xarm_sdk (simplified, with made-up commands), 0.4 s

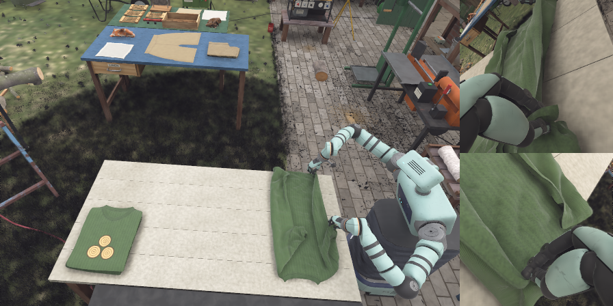R 608 -211 64, -28 -1 -96, 96 1 -28, 0, tips 11 47 98, 18 41 103, 7 51 107. L 561 150 65, 0 -1 -100, -54 84 0, 0, tips 13 -38 103, 19 -48 105, 4 -44 105. Base. Camera 1108 909 1372, 1 -69 -73, -100 -6 4
right.set_servo_cartesian([607.6, -210.6, 63.7, -163.8, 0.4, 90.5])
right.set_gripper_position(0)
right.move_thumb(10.8, 46.6, 98.3)
right.move_index(18.2, 41.4, 102.9)
right.move_middle(7.3, 50.6, 106.6)
left.set_servo_cartesian([561.4, 150.3, 65.4, -179.8, -0.4, -147.5])
left.set_gripper_position(0)
left.move_thumb(13.1, -37.8, 102.8)
left.move_index(19.1, -47.8, 105.4)
left.move_middle(3.9, -44.2, 104.5)
base.move(0.0, 0.0, 0.0)

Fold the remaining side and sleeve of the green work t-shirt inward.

right.set_servo_cartesian([601.7, -210.6, 62.8, -165.2, 0.6, 90.5])
right.move_thumb(17.9, 68.5, 82.2)
right.move_index(15.8, 23.3, 90.6)
right.move_middle(4.4, 34.0, 97.1)
left.set_servo_cartesian([556.4, 150.3, 64.2, -179.8, 0.0, -148.3])
left.move_thumb(18.3, -71.6, 79.5)
left.move_index(15.3, -19.9, 89.3)
left.move_middle(4.2, -32.4, 97.9)
base.move(-0.1, 0.0, 0.0)
